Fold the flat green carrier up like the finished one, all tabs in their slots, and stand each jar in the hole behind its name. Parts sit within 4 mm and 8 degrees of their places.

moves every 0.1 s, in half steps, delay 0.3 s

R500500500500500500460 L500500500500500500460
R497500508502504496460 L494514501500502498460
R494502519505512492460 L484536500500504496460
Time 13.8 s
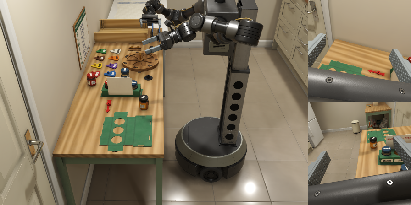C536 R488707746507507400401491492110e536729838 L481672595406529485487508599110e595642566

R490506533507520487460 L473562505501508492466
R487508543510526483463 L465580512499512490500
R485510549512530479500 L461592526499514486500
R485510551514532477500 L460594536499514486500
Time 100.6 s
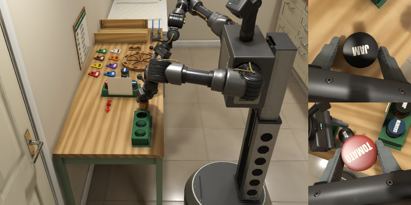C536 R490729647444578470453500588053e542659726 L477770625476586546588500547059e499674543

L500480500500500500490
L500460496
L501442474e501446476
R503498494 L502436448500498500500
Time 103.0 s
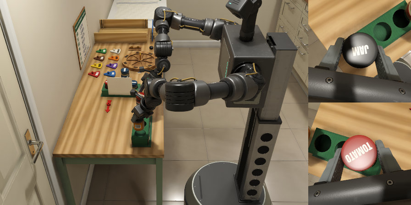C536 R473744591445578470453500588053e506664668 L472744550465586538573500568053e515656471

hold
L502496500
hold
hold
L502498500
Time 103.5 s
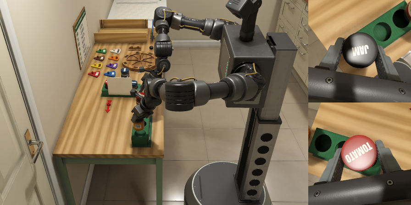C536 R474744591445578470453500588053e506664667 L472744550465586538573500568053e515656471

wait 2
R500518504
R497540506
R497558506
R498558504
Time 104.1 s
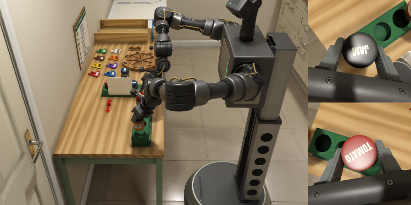C536 R473744591445578470453500588053e506664667 L473744550465586538573500568053e515656471

R502554502
R502552502
R502550500
R502548500
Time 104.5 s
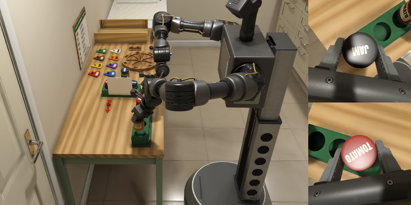C536 R473753591445578470453500588053e505672668 L472744550465586538573500568053e515656471

R502538500
R502530502
R502522500
R502516500
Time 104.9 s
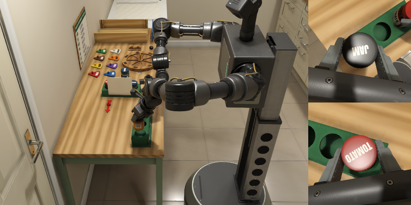C536 R473764591445578470453500588053e504681669 L473744550465586538573500568053e515656471

R502508500
hold
hold
hold
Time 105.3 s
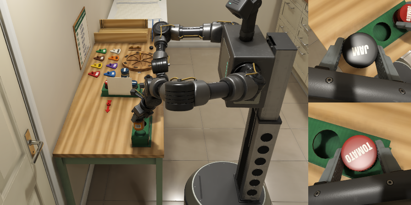C536 R473769591445578470453500588053e505685669 L473744550465586538573500568053e515656471

R500498500500500500500
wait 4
R502498500
hold
hold
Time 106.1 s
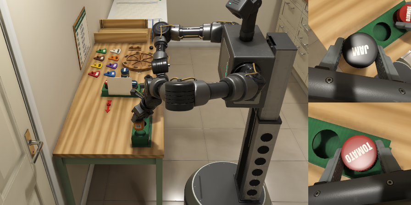C536 R473769591444578470453500588053e505686669 L473744550465586538573500568053e515656471

R502500500500500500515
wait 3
R504496502 L499498506
R515482510 L493498529
R528464517 L488498553
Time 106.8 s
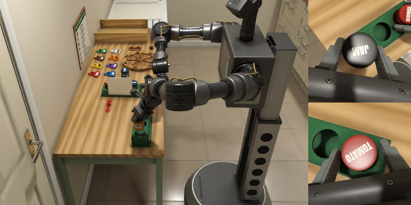C536 R473769591444578470453500588068e505686669 L473744550465586538573500568053e515656471

R538446524 L485498563
R539442534500502500500 L488498557
R522456559500512498500 L492496535
R501474587500522496500e513460550
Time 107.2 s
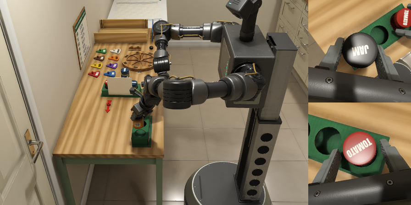C536 R476766593444578470453500588068e505683670 L471744554465586538573500568053e512656475

R486488609501530494500
R484490615500530496500
R486492617500528496500 L500498500
R484492617500526496500
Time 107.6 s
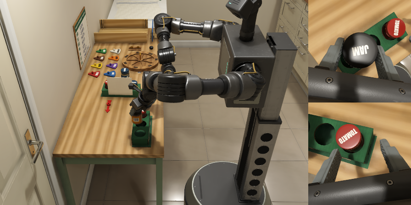C536 R480757604443578474459500591068e506675677 L470744562465586538573500568053e509656483

R482492617500528496500
R482492617500528496500e540484575
R480492615500530496500
R476492616500530496500
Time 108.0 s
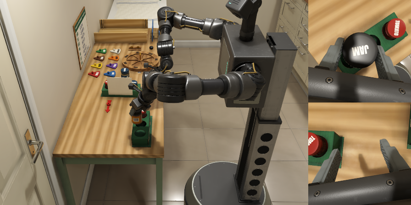C536 R477756626441580485478502597068e512671692 L470744562465586538573500568053e509656482

R474492616500532496500
R470492615500534496500
R466492613500536496500e532486538
R464492609501536494500
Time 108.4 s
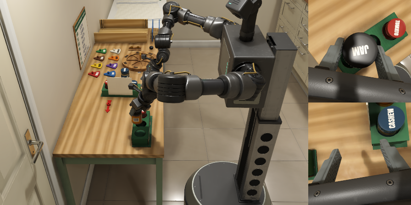C536 R474754646442581495495502600068e521669706 L470744562465586538573500568053e509656482

R459490606501536494500
R454490608501538494500
R451492605500536496500
R449492597500534496500
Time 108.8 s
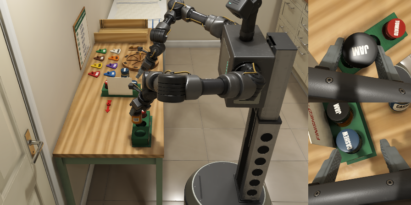C536 R467753671445583510521502598068e528667715 L470744562465586538573500568053e509656482

R458494578502528496500
R466494555502522498500
R483496526
hold
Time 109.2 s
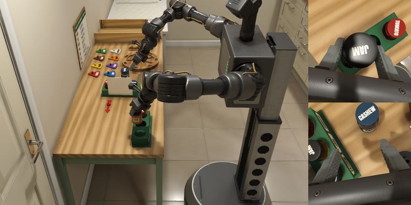C536 R458751692453585522544501590068e530668717 L470744562465586538573500568053e509656482

R500498500500500500500
hold
hold
hold
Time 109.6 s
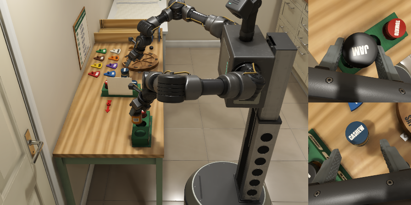C536 R454751699456586527552500585068e528668716 L469744562465586538573500568053e509656482

hold
R490520503500500500517 L508502523
R475544507e484522484 L515506548
R464564514 L519514566
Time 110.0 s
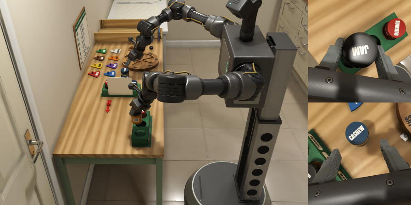C536 R454751699456586527552500585068e528668715 L469744562465586538573500568053e509656482

R462566518 L519522566e473508568
R468560517 L513540546e477522550
R474548513 L508554521e483536526
R481536510 L504560502
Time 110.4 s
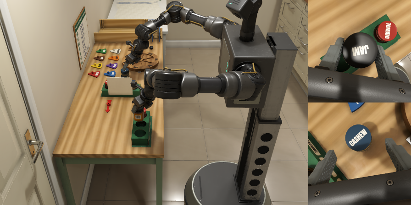C536 R450757701456586527553500585085e525671713 L472745569465586538573500568053e506656489

R485528506 L502556498
R491516505 L500552498
L502552500
L502544500
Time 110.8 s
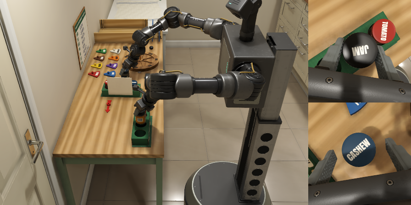C536 R444768704456586527552500585085e522679709 L474755576465586538573500568053e502663496

L502534498
L500526498
L500520498
L500510500
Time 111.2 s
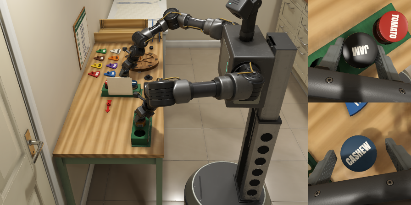C536 R443770704456586527552500585085e522680709 L474766575465586538573500568053e501671496

hold
hold
hold
L500498500500500500500
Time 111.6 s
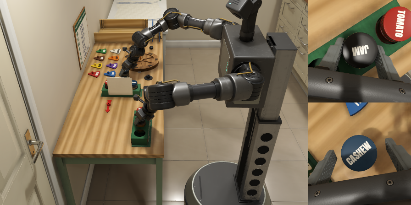C536 R443770704456586527552500585085e522680709 L473769575465586538573500568053e500675496

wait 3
R502500500500500500460 L500500500500500500515
R502500500500500500460
R500500500500500500460
R500500500500500500460
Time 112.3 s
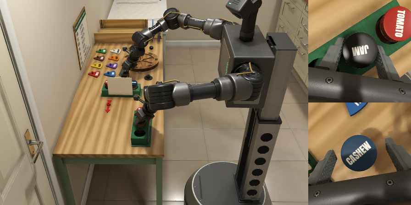C536 R443770704456586527552500585085e522680709 L473769575465586538573500568053e500675496

R500500500500500500460
R500500500500500500490
R500498500500500500490
R500482498500500500490 L509484493
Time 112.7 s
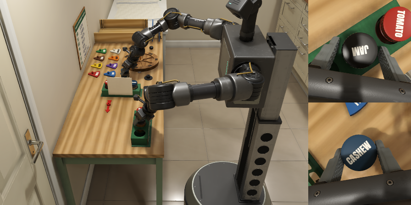C536 R443770704456586527552500585053e522680709 L473769575465586538573500568068e500675496

R500462496 L518464484
R504436478500496500500 L525442474
R513420457500490500500 L530434467
R517410435500486502500 L522448442
R518406425500482500500 L509474414e539478420
R519410420500480500500 L499496393
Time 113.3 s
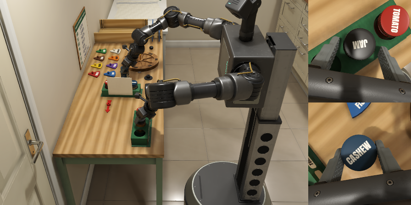C536 R443765703456586527552500586053e522677710 L476764573465586538573500568068e502670493

R519412412500476500500 L496500385
R524422406500474500500e500448484 L498500383
R527428400500472500500e497448476 L498498385e573524397
R527438394500470500500e493452471 L496500385
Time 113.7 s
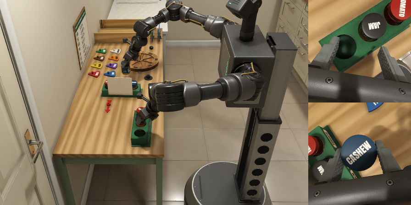C536 R446747690453586521542500591053e524666710 L478757558464586538573500568068e509665478

R528448390500468500500e491464471 L496502387
R528462384500464500500e487470466 L496500403
R531474383500462500500e484476462 L498500427
R531486381500460500500e480484458 L498498458
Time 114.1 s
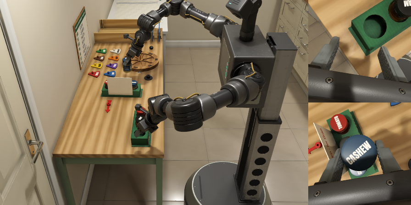C536 R450734673450586514527500596053e523656706 L478757538465585538573500568068e523669457

R529492380498460500500e479492455 L500500482
R529502378498460500500e475500453
R529510378500458500500e471506447
R527516378500458500500e471510447
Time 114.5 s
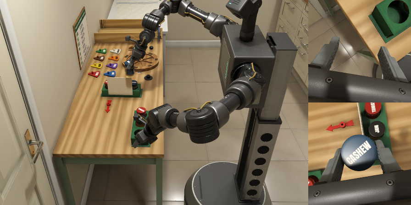C536 R456727648448585500499499600053e520651699 L477757520465585538573500568068e533670448

R527520378500458500500e472514443 L500500500
R527522380500460500500e472518441
R527526380500460500500e473522437
R527528382498460500500e473526431
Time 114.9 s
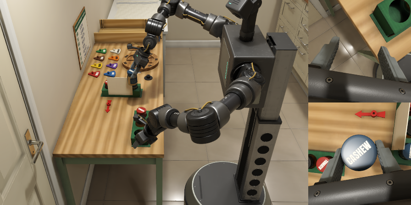C536 R461729624450586486472499596053e515652689 L477757520465586538573500568068e534670448

R525528382498460500500e477526433
R525528380500460500500e478526423
R527528382500460500500e482526424
R527526382500462500500e486524422
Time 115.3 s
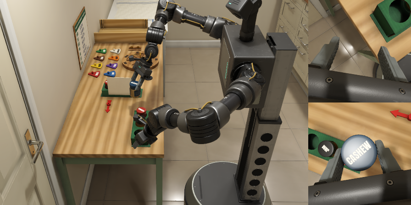C536 R466734601456586473447500585053e509656676 L477757520465586538573500568068e534670448

R526526386498462500500
R520520402498468502500
R516514423500474502500
R511506455500486502500
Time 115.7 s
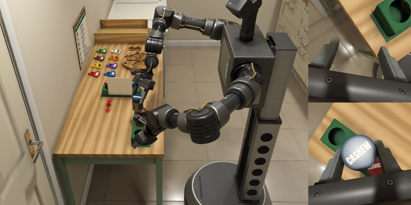C536 R471740577466586462426500567053e505661661 L477757520465586538573500568068e534670448

R506500483500494500500
hold
hold
hold
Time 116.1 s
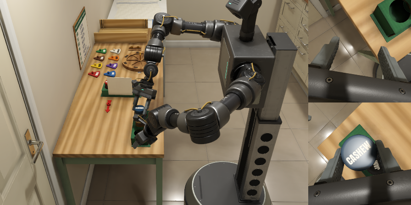C536 R473744562472586457416499554053e504665649 L477757520465586538573500568068e534670448

hold
R498506482
R496514465
R496532463
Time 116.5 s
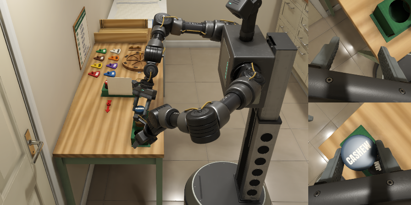C536 R474744561473586456415500553053e504665648 L477757520465586538573500568068e534670448

R497546476
R499554490
R500552498
R502548502
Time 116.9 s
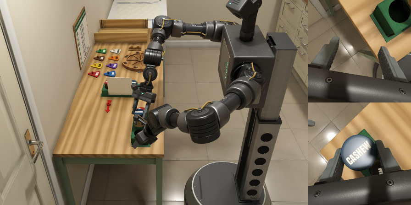C536 R473746556473586456415500553053e504668643 L477757520465586538573500568068e534670448

R502548500
R500546500
R502544498
R502534502
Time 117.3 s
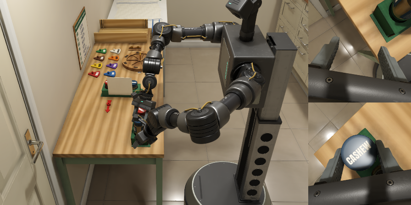C536 R473758554473586456415500553053e504676641 L477757520465586538573500568068e534670448

R502524502
R500518502
R500516500
R500508500
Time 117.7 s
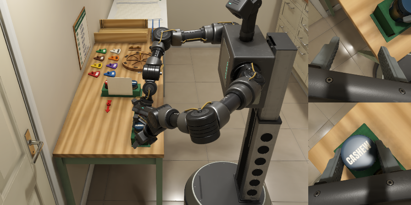C536 R473766554473586457415500553053e504682640 L477757520465586538573500568068e534670448

hold
hold
R502502500500500500515
hold
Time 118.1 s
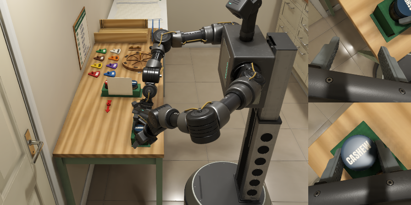C536 R472770554473586456415500553053e504685640 L477757520465586538573500568068e534670448

hold
hold
hold
hold
R503488506
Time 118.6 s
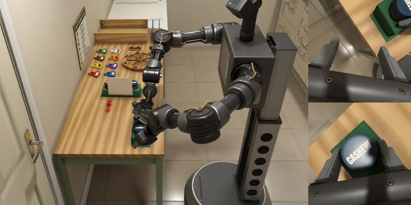C536 R473770554473586456415500553067e504685640 L477757520465586538573500568068e534670448

R508472515
R513452526e495458530
R519440532e496446536
R520430536
R524424539
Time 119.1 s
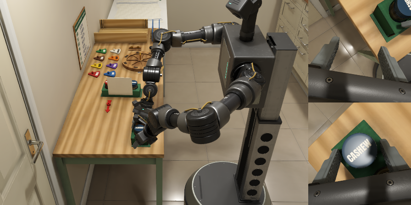C536 R473768555473586456415500553068e504683641 L477757520465586538573500568068e534670448

R526416541
R528414543
R526422541
R519438532
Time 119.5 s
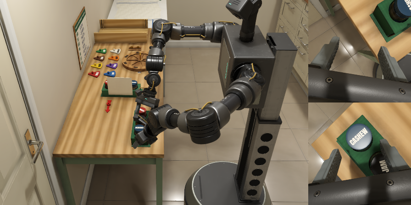C536 R477755562472586456415499553068e503672649 L477757520465585538573500568068e534670448

R512462519
R505482509
hold
hold
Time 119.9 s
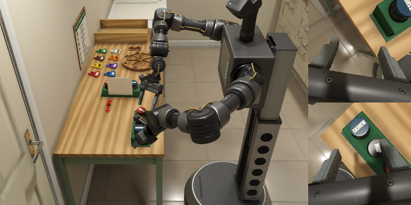C536 R482740569472585456415499553068e505661658 L477757520465585538573500568068e534670448

hold
hold
hold
hold
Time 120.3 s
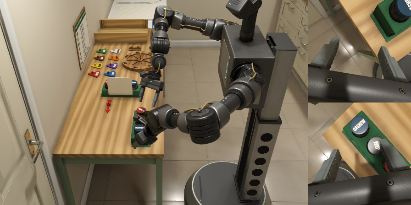C536 R483738570472586456415500553068e506659659 L477757520465586538573500568068e534670448

hold
hold
hold
hold
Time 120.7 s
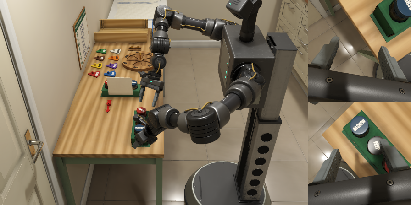C536 R483738570472586456415500553068e506659659 L477757520465586538573500568068e534670448

hold
hold
hold
hold
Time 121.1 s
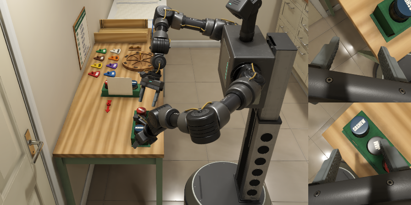C536 R483738570472586456415500553068e506659659 L477757520465586538573500568068e534670448

done
